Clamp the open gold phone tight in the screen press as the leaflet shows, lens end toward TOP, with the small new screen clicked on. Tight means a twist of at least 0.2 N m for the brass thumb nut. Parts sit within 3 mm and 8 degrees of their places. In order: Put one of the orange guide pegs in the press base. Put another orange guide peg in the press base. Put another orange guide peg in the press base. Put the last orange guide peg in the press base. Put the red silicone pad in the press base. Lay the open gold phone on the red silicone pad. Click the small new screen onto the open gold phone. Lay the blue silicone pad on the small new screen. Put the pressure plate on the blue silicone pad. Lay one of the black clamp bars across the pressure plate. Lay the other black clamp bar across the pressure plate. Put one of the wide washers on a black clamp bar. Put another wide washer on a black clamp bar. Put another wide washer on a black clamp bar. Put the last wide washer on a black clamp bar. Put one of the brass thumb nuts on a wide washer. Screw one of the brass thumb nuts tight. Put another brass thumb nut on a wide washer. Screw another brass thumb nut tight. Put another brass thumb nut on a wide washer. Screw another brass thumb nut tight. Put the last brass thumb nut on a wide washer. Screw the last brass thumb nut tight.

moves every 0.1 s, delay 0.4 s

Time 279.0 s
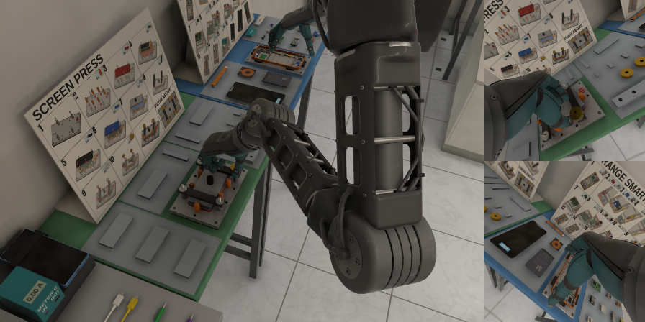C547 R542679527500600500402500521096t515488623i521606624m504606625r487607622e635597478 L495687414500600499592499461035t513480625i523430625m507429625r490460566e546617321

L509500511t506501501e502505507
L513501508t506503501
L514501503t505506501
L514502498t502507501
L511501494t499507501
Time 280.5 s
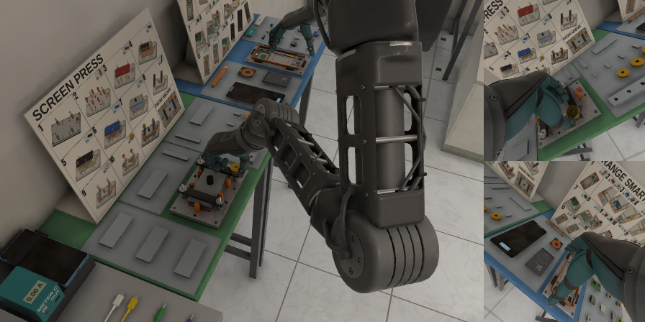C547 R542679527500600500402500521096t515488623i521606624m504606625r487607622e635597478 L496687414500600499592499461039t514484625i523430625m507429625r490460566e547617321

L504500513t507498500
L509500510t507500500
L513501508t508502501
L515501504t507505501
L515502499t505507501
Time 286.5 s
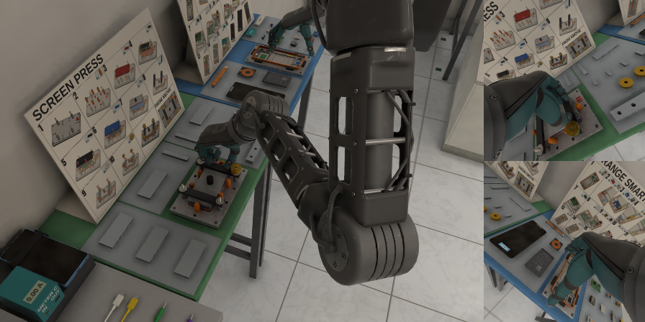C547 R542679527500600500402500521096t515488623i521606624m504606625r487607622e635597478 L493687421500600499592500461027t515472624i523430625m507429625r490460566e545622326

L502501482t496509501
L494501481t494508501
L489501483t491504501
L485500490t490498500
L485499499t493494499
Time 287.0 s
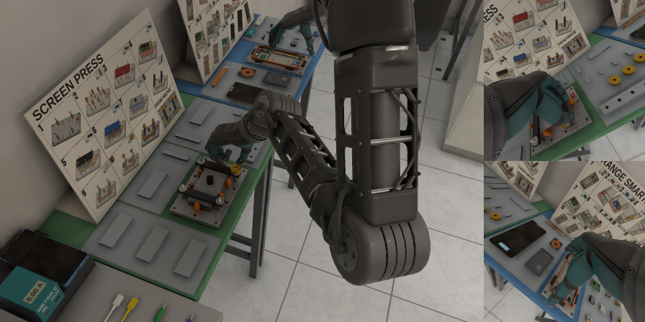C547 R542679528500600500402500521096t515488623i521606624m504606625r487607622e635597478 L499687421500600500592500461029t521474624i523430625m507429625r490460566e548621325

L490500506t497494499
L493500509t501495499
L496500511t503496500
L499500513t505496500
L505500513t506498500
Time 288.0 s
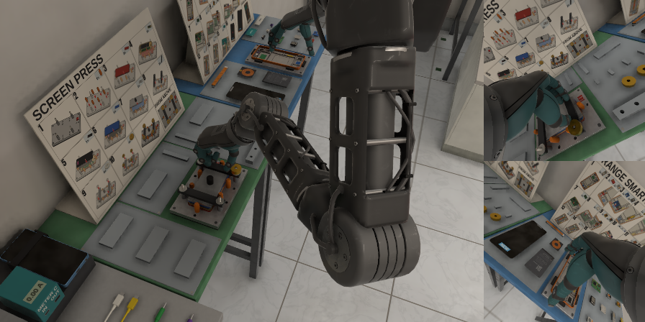C547 R542679527500600500402500521096t515488623i521606624m504606625r487607622e635597478 L492687420500600499592500461029t511474624i523430625m507429625r490460566e545622325

L509501488t499509502e500490489
L502501483t497507501
L494501482t495506500
L489501483t492503500
L486500490t490498499
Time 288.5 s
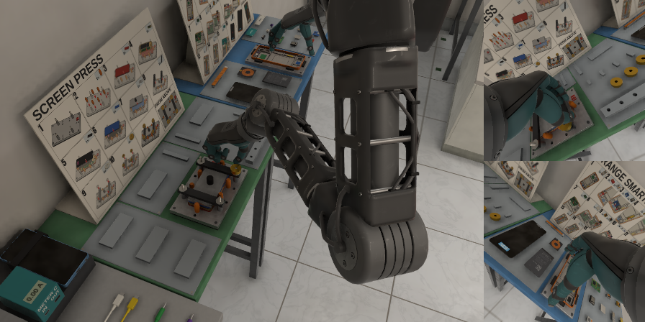C547 R542679528500600500402500521096t515488623i521606624m504606625r487607622e635597478 L498687421500600499592500461029t520474624i523430625m507429625r490460566e548622326

L485499499t492493499
L489500506t496493499
L492500510t499493499
L496500512t501495499
L500499513
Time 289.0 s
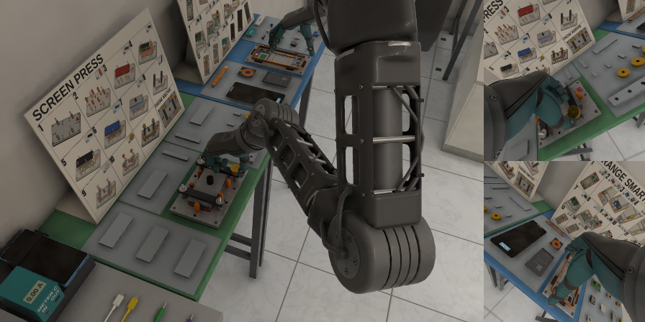C547 R542679527500600500402500521096t515488623i521606624m504606625r487607622e635597478 L496687414500600499592500461039t515484625i523430625m507429625r490460566e546617320

L505500511t504498500
L509500509t505500500
L512501507t506502501
L514501504t506505501
L514501499t505507502
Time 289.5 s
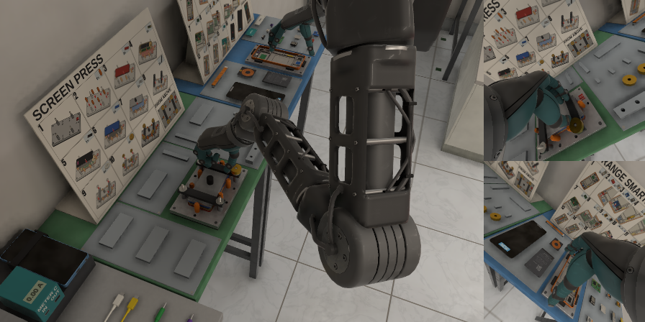C547 R542679527500600500402500521096t515488623i521606624m504606625r487607622e635597478 L492687419500600499592500461030t510475623i523430625m507429625r490460566e544621325

L513501494t503509502
L509501488t501511502
L502501482t498509502
L494501481t495508501
L489502482t491505501e490490487
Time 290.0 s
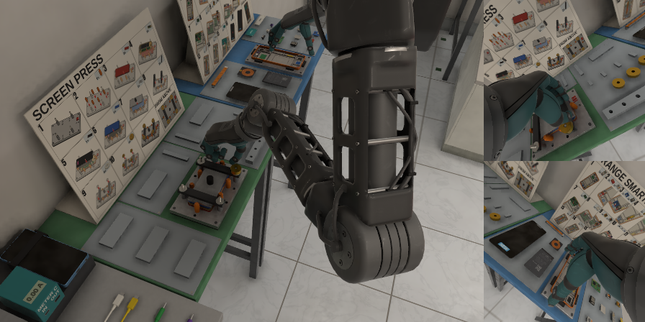C547 R542679528500600500402500521096t515488623i521606624m504606625r487607622e635597478 L497687422500600499592500461025t517469623i523430625m507429625r490460566e547622327

L485501489t490500500e489495493
L485499498t491495499e491500499
L489499506t496494499
L493500510t499493499
L496500511t501494499
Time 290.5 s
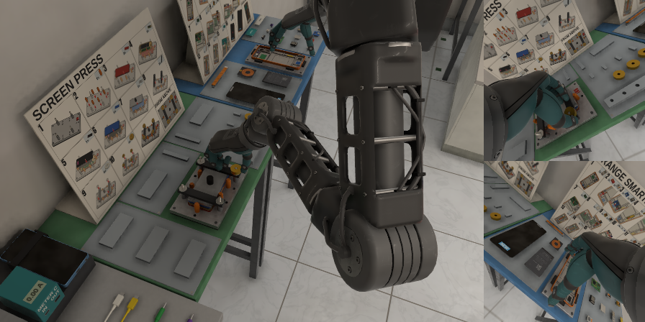C547 R542679527500600500402500521096t515488623i521606624m504606625r487607622e635597478 L498688416501600499592499461041t520485625i523430625m507429625r490460566e546617321

L500500512t503494500
L504500512t505496500
L508500511t506499500
L512500508t507502501
L514501503t505504501
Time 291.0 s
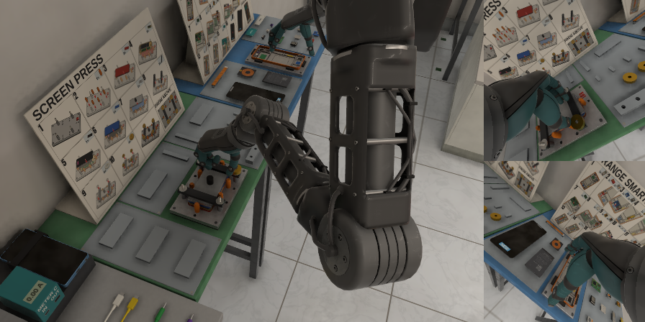C547 R542679527500600500402500521096t515488623i521606624m504606625r487607622e635597478 L492687417500600499592500461033t509478624i523430625m507429625r490460566e543620323

L513501498t503505501
L513501493t502509501
L514501485t500511502
L514501479t498510501
L508501483t495508501
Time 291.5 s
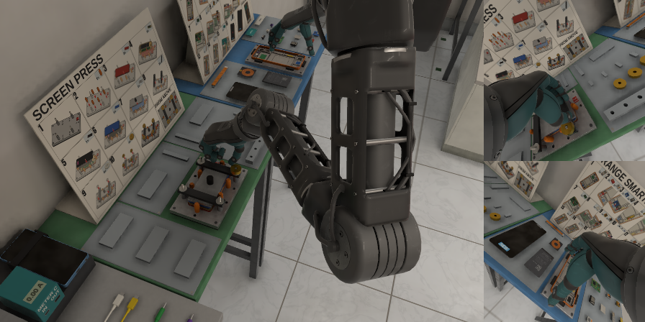C547 R542679527500600500402500521096t515488623i521606624m504606625r487607622e635597478 L496687422500600499592500461025t516469623i523430625m507429625r490460566e546622327

Lt497501500
L500499500t498497500
hold
hold
hold
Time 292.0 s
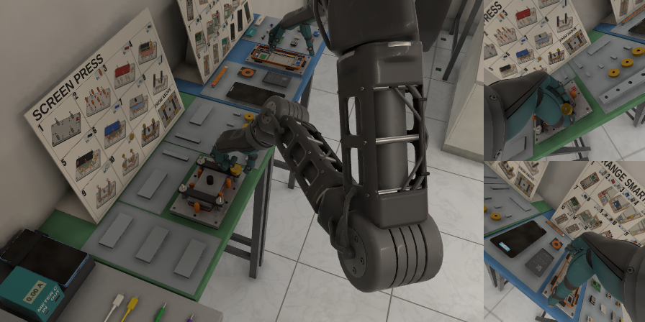C547 R542679527500600500402500521096t515488623i521606624m504606625r487607622e635597478 L502687416500600499592500461035t517480625i523430625m507429625r490460566e549617321

L500502501500480500500t500498499i500499500e519512517
L500503501500461500500t500499499i500500501m500501500
L502502503500451500500t500499500
L500501501499450500500i500501500e543525558
L499500499499450500500
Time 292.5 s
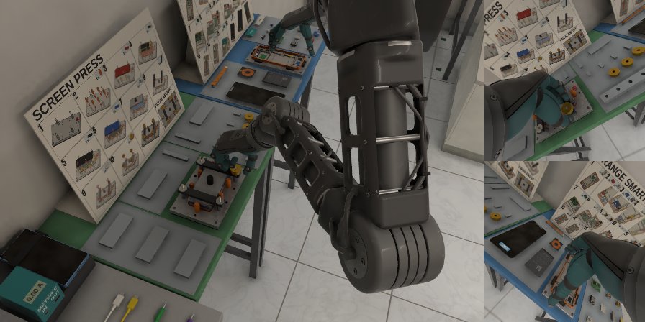C547 R542679527500600500402500521096t515488623i521606624m504606625r487607622e635597478 L502687416500600499592500461032t515477625i523430625m507429625r490460566e549617321

L499500500500450500500
L500500500500450500500e522513566
L499501500499453500500t500495500i500504500m500505500
L499501500499469500500
Lt500495500i500504500m500505500
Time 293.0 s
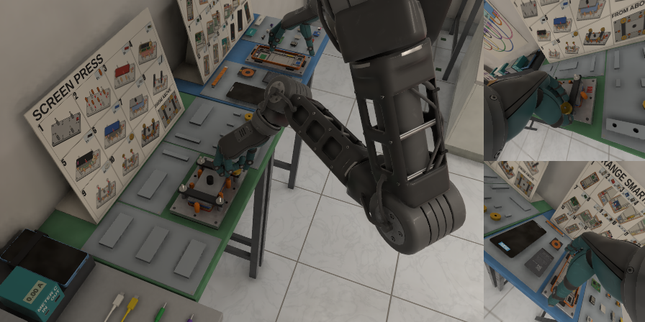C547 R542679527500600500402500521096t515488623i521606624m504606625r487607622e635597478 L502688416501600500593500537031t515476624i523430625m507430625r490460566e568628345

Lt499495500i500504500m500502500
Li500504500m500499500
Lt499500500i500504500m500499500
Li500505500
Lt502482494i499507497m499509497r500500499
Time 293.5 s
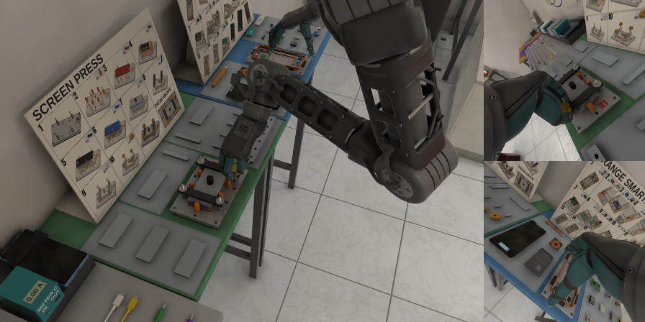C547 R542679527500600500402500521096t515488623i521606624m504606625r487607622e635597478 L502688416500600500553499585022t516472624i523434625m507434625r490460566e575632369

L500500500t503468487i498513495m499515494r500500497
Lt503475491i498508496m499510496
Lt503474490i498510496m500511495r500500497
Lt503470488i498513495m500513494r500500497
Lt504466485i498515494m500515493
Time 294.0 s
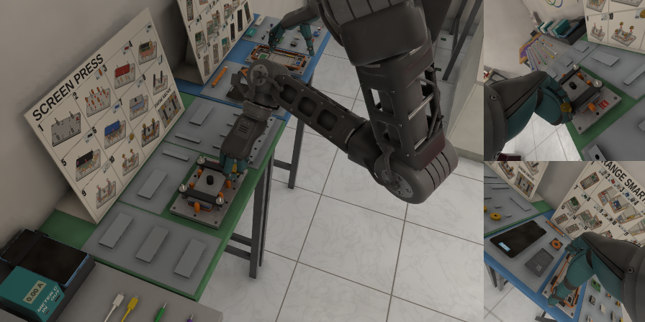C547 R542679527500600500402500521096t515488623i521606624m504606625r487607622e635597478 L502688416500600500553500585019t515471625i524439626m506435625r490460566e575632369

Lm499516493r500500497
Lt504463483i497516494m499517493r500499497
L500499499500503500500t505462481i497517493m499518492
L500499499500519500500t505459478i496519492m499519491r500499497
L500500499500537500500t505458477i496520492m499521490r500499498e488495450
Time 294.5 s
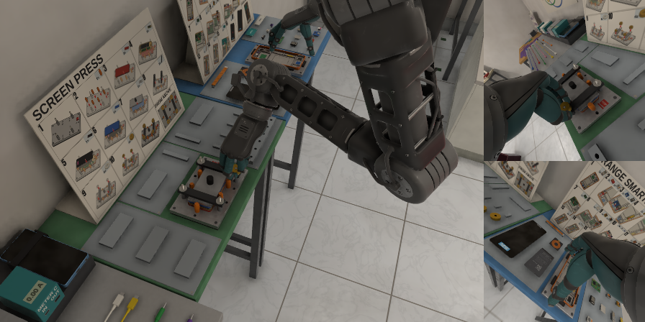C547 R542679527500600500402500521096t515488623i521606624m504606625r487607622e635597478 L502688416500600500554500584016t515468624i524439625m507436625r490460561e575632369

L500499498500548500500
L500499498500550500500i497521491r500499499
L500500499500550501500e468482436
L500500499501550501500
L500499499501550500500
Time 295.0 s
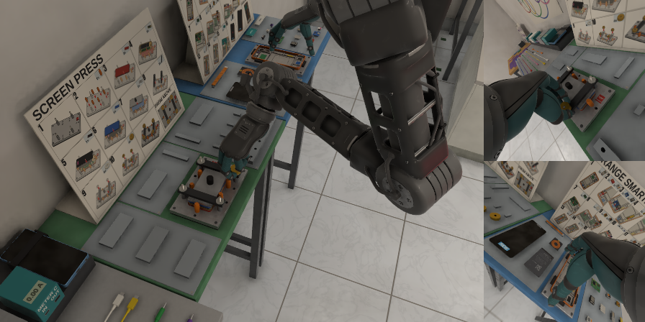C547 R542679528500600500402500521096t515488623i521606624m504606625r487607622e635597478 L502688416501600500573500568015t518467624i523439625m506437625r490459557e573631360

L500499500500550500500t499459477i496520491m497518491r500499500
L501500500500551500500e443469457
L501500500501551500500t496459477i497521491
L500499499501551499500t495461478i498523490
L501499500501547499500t492462479
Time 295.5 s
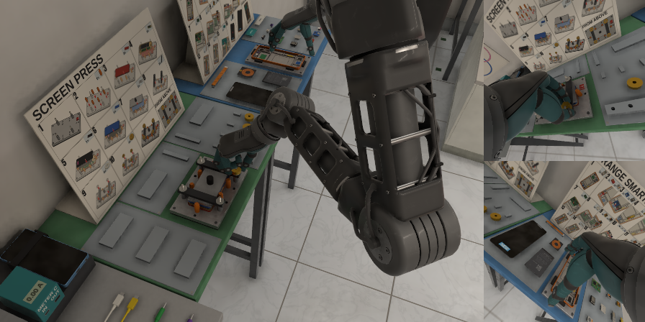C547 R542679527500600500402500521096t515488623i521606624m504606625r487607622e635597478 L502688416500600499599500487014t522467624i524439625m508438624r490458556e557622328

L499498499501530500500t490465480i496520491m501518490
L499498499501513500500
Lt486466481i497521491
L499498500500501499500
hold
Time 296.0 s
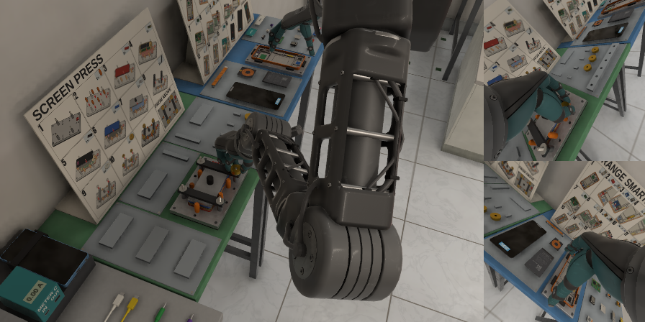C547 R542679527500600500402500521096t515488623i521606624m504606625r487607622e635597478 L502689416499600499554499416008t526462622i523439625m504439624r490457556e530607312

hold
Lt491473486i497516494m503516492
Lt495491497i499505498m501505498
Lt500501500i500499500m499499500
Lt498503500i500497500m499497500
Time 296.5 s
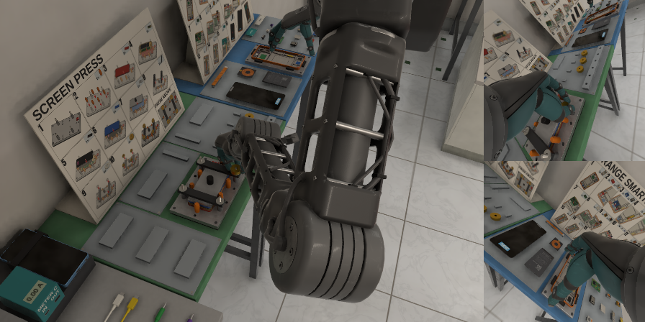C547 R542679527500600500402500521096t515488623i521606624m504606625r487607622e635597478 L502689416500600500545500411007t526461622i524439625m502439624r490457556e526605312

L500499500t498504500i500495500m499495500
Lt492512501i500491500m501490501r500502504
Lt489514501i499494500m503490501r500501505
Lt487514501m503496501r500501505
L500500500500497500500t492505501r500501505
L501500500500479500500t497500501m501503501r500501505
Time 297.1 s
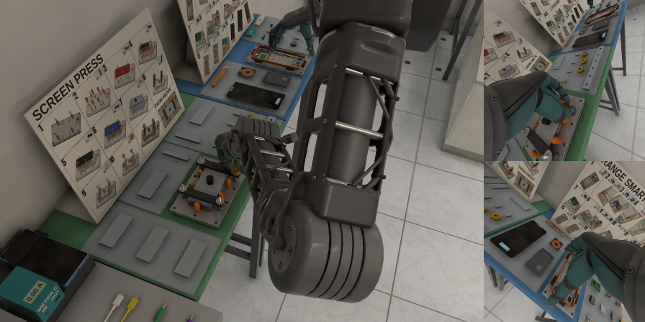C547 R542679527500600500402500521096t515488623i521606624m504606625r487607622e635597478 L502688416500600500545500410014t528465622i525436625m502436624r490457556e526605312

L501499500499460500500t500497500m501501500r500501504
L502500500500449499500t501497500e557530521
L500499501500447500500
L498499500499447501500
L500500500499447500500e555532550
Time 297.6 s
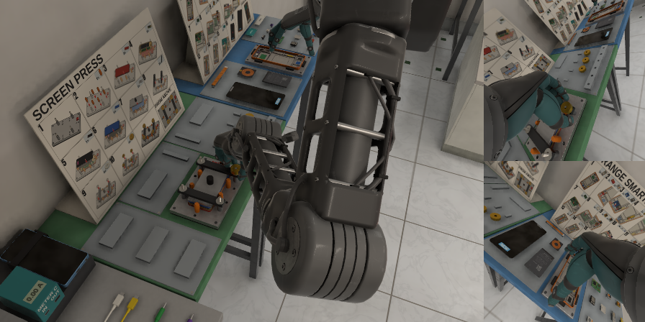C547 R541679527500600500402500521096t515488623i521606624m504606625r487607622e635597478 L502688416499600500554500416034t514479624i524430625m505430625r490459564e529606312

L500501500499446500500
L500501501499450500500t500496500i500503500m500505500
L501501501499467500500
Lt500496500
Lt500496500i500503500m500505500
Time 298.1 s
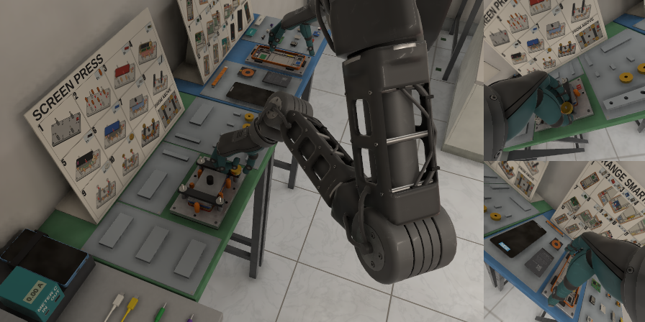C547 R542679527500600500402500521096t515488623i521606624m504606625r487607622e635597478 L502688416501600500600499490031t515476624i524430625m506430625r490459566e558622329

Li500503500m500505500
Lt499501500i500503501m500505500
Li500503501m500500499
Li500504501m500499500
Li500506500
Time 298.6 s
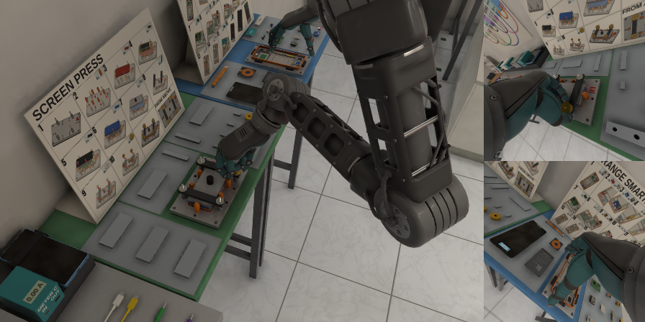C547 R542679527500600500402500521096t515488623i521606624m504606625r487607622e635597478 L502688416501600499593499537023t516473624i524433625m506435625r490459566e569628346

Lt500498500i500502499m500501500
Lt501485496i499508497m500507497r500500499
Lt502477493i498511496m500511496r500500497
Lt502476492i498513495m500511495
Lt503474490i497515494m499512494r500500497
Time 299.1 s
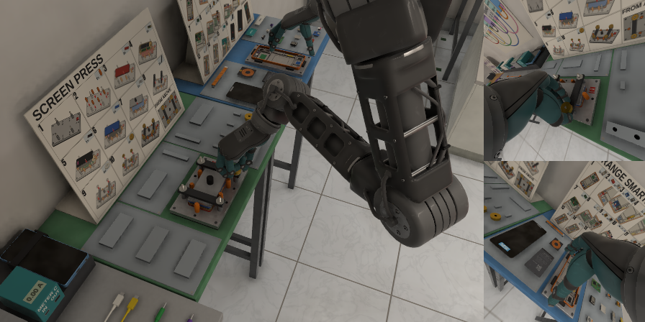C547 R542679527500600500402500521096t515488623i521606624m504606625r487607622e635597478 L502688416501600499593500537022t515474624i524438626m506436626r490459566e569628346

Lt503470487i497517493m499514493r500500497
Lt503470488i497516494
Lr500500497
L500499500500502500500t503464484i496519492m499517492r500499497
L500499500500514500500t504460480i496521491m499519490e488494479
L501499500500528500500t504459479i496522490m499520490r500499497
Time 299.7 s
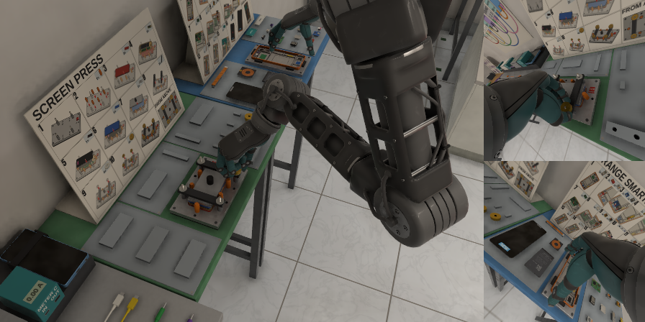C547 R542679527500600500402500521096t515488623i521606624m504606625r487607622e635597478 L502688416501600499593500537017t516470624i524439625m506438625r490459562e569628346

L500499499501536500500r500499498
L501500502501535500500
L502499504501523500500m495516492r500499499
hold
hold
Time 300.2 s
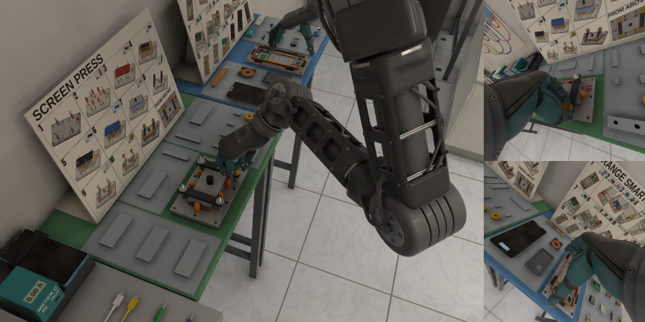C547 R542679527500600500402500521096t515488623i521606624m504606625r487607622e635597478 L502688415501600498598500519016t519470624i526439625m510439624r490458558e565626339

hold
L502499504501516500500i492524489m496515492e482492485
L502499504501530500500e466483472
L501499502501537500500
L499499501501535500500
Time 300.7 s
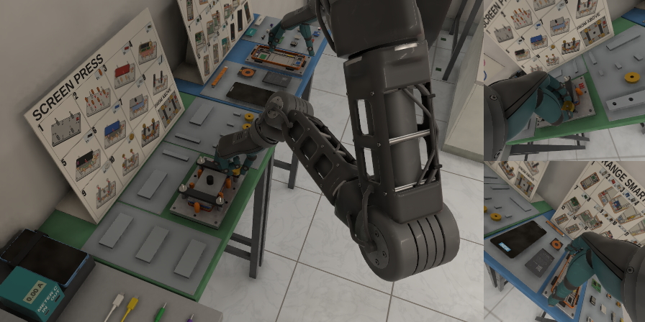C547 R542679527500600500402500521096t515488623i521606624m504606625r487607622e635597478 L502688415500600498599500487014t517469624i528438625m509442624r490457556e557621328

L499499501501523500500
Li491525489m503512493
hold
Lt497463480i490526488
L500499503500503500500t499463480i489519492m501514492
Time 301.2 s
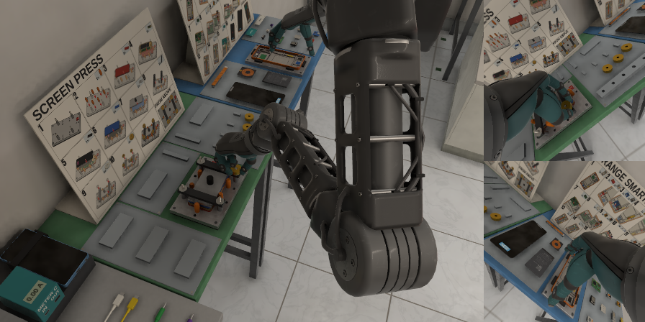C547 R542679527500600500402500521096t515488623i521606624m504606625r487607622e635597478 L502689415499600499584500445011t520467623i528438625m502444623r490457556e543614317

L500499504500515500500
L500499504500528499500
L502499505501535499500i491525490m499512493
L504498505501535499500
L504498504501523500500t490464480i494527488m499506495
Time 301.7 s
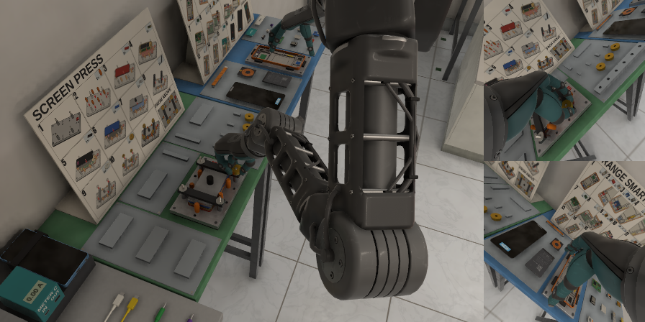C547 R542679527500600500402500521096t515488623i521606624m504606625r487607622e635597478 L502689415499600499578500438010t523466623i531439625m505443623r490457556e540612315

L504498504t488466481i496530487m500505496
hold
Lt485468482m501504497
L503497504500501499500i493527488
L503497505t491475488i493519493m501504497
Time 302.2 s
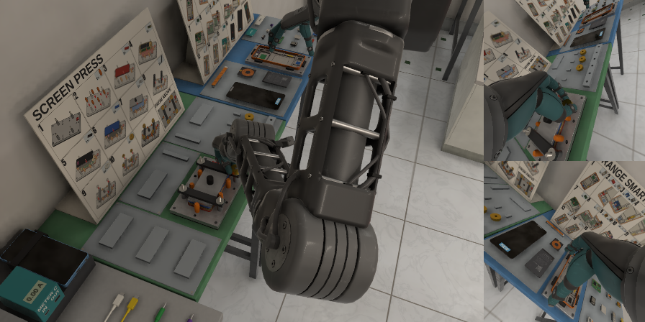C547 R541679527500600500402500521096t515488623i521606624m504606625r487607622e635597478 L501689415499600499539500408006t532462622i521434626m505450621r490457556e524604311

Lt495491497i498507498m500502499
Lt500501500i502500500m500499500
Lt500503500i501498500m500497500
Lt499504500i500496499m499495500
Lt492512502i498493499m500484503r500502504
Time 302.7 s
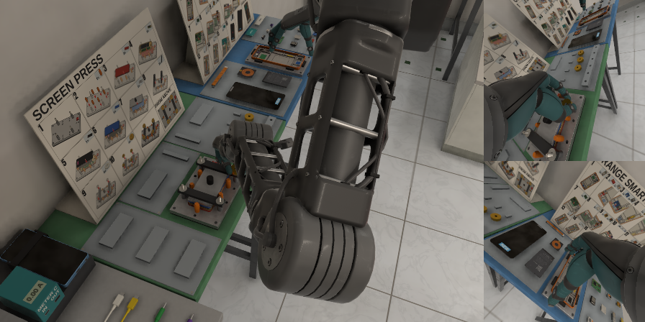C547 R542679527500600500402500521096t515488623i521606624m504606625r487607622e635597478 L501689414500600499538499407005t531461621i526434626m504449621r490457556e523603311

Lt490514503i496495499m501480504r500501505
Lt484512503i496499500m502478504r500501505
Lt489504501i497502500m503490502r500501506
Lt493499500i498503500m502500500r500501505
L500500500500497500500r500501504
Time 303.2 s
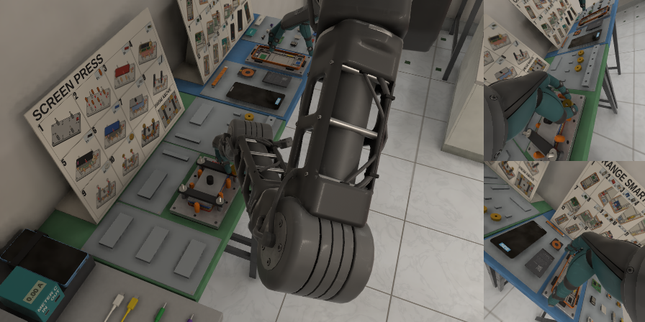C547 R541679527500600500402500521096t515488623i521606624m504606625r487607622e635597478 L501688415499600499537499407015t531467622i529430626m503445621r490457556e523603311

L500500500500481500500m500504500
L500499500500463500500r500500501
L502500500500451500500e555528515
L500500500499446500500
L499499500499445500500
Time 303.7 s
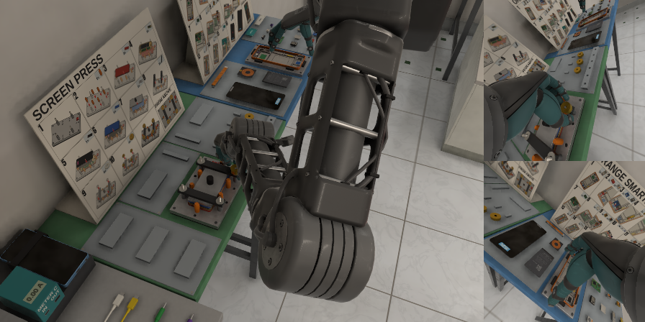C547 R542679527500600500402500521096t515488623i521606624m504606625r487607622e635597478 L502688416500600499538500408032t516476624i524430625m506428625r490460565e524604311

L500500500499444500500
L500501500499444501500e556531557
L500501500499444501500t500499500i500502500m500502500
L500500500499459500500t500496500i500505500m500505500
L501500500499481500500
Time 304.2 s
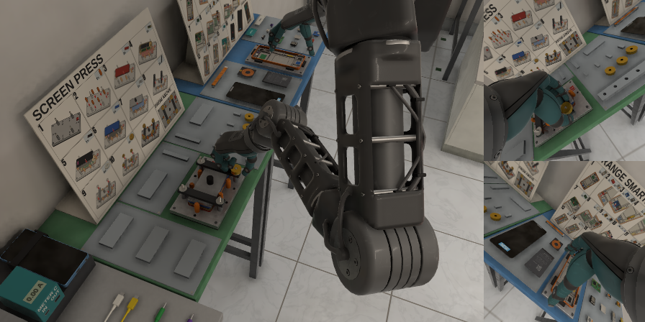C547 R542679527500600500402500521096t515488623i521606624m504606625r487607622e635597478 L502688416501600500593499463031t515476624i524430625m506430625r490460566e550617321

Lt499496500i500505500m500505500
Lt499496500i500505500m500505500
Li500505500m500505500
Lt500499500i500502500m500501500
Lt502482494i498509497m500509496r500500499
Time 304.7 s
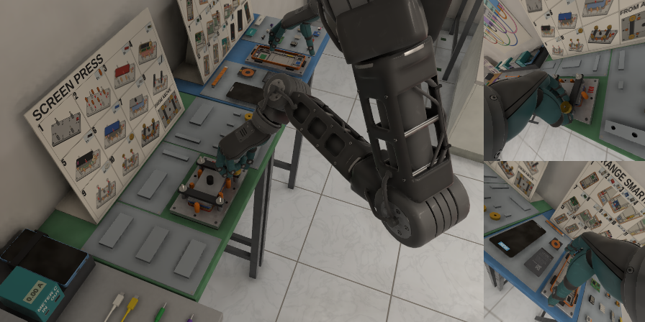C547 R542679528500600500402500521096t515488623i521606624m504606625r487607622e635597478 L502688416501600500593499537024t516473624i524434625m506434625r490460566e570628346

Lt504465485i497517493m499516491r500500497
Lt506457477i496522490m499521488
L500500500t505459479r500500497
Li497523490m499521489r500500497
Lt505459478
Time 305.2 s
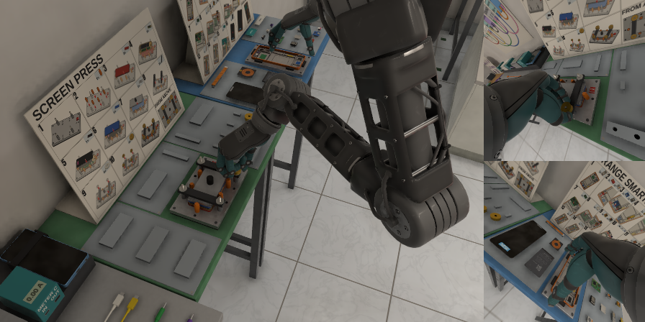C547 R542679527500600500402500521096t515488623i521606624m504606625r487607622e635597478 L502688416501600499593500537018t515470624i524437626m506437625r490459565e569628346

Li498522491r500500497
hold
Li494519492r500499497
L500500500500510500500
L500500500500524500500e480491468
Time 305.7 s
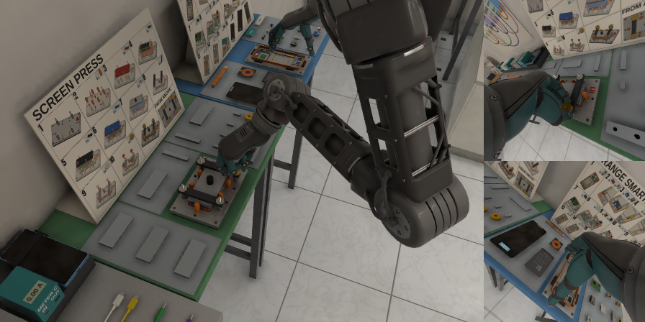C547 R542679527500600500402500521096t515488623i521606624m504606625r487607622e635597478 L502688416501600499593500537015t516469624i526440625m509438625r490459561e569628346

L500500500500534500500r500499498
L500500500501537500500
L501500501501527500500
L501500501501513500500t497459478i495522490m496518491r500499499
Lt494459478
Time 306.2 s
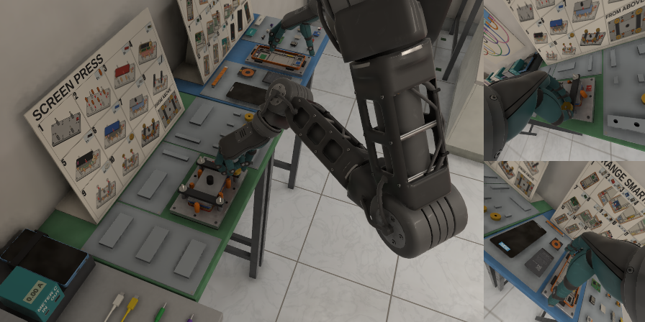C547 R542679527500600500402500521096t515488623i521606624m504606625r487607622e635597478 L502688415500600499599500517015t520469624i526439625m509439624r490458557e566627340

hold
L499500497499500500500t492467482i493516493m504519490
L498500496499510500500t491469482m505521488
L498500497499523500500
L499500496500533500500t489468482i495517492m499522488
